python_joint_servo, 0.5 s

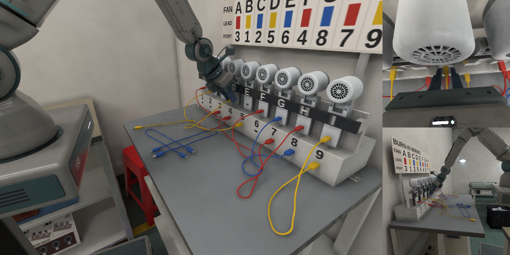R joints -20 42 -5 107 8 -4 -1, 662 153 922, 57 9 -82, 16 -99 0, 22. Torso joints 582. Camera 310 -468 1173, 26 85 -46, 94 -32 -7
arm.servo_j([-0.340, 0.741, -0.091, 1.872, 0.143, -0.077, -0.019])
arm.gripper.move(0.022)
torso.move(0.582)

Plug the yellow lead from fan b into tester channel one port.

arm.servo_j([-0.304, 0.607, -0.033, 2.063, 0.095, -0.138, -0.042])
